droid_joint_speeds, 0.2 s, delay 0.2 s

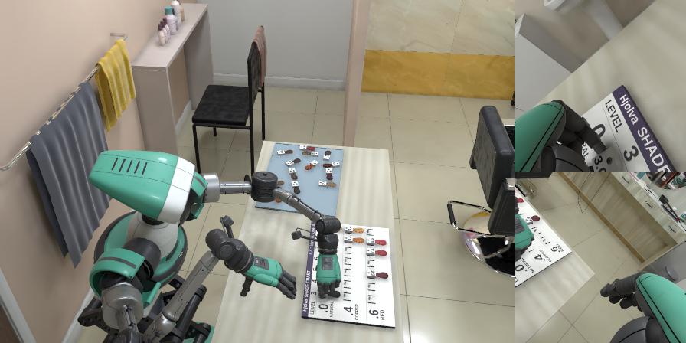R joints 123 55 -62 99 -86 97 -155, 501 -206 1172, 1 1 -100, 92 38 1, 96, tips 15 -12 123, 21 106 124, 4 106 125, -13 107 122, -28 104 102. L joints 91 35 -71 78 99 -70 -43, 607 77 869, 5 3 -100, -18 98 2, 11, tips 15 -28 125, 15 -64 125, 7 -45 62, -10 -43 56, -22 -42 51. Torso joints 160. Base. Camera 735 -1010 2191, -24 76 -61, 96 28 -2

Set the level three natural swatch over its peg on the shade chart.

[0.00, 0.00, 0.00, 0.00, 0.00, 0.00, 0.00, 0.00, 0.000, 0.000, 0.000, 0.000, 0.000, 0.000, 0.000, 0.000, 0.000, 0.000, 0.000, 0.000, 0.000, 0.000, 0.000, -0.01, 0.01, 0.00, 0.01, 0.00, 0.00, 0.00, 1.00, 0.001, 0.017, 0.005, -0.004, -0.012, 0.002, 0.000, 0.000, 0.000, 0.000, 0.000, 0.000, 0.000, 0.000, 0.000, 0.000, 0.000, 0.000, 0.00]
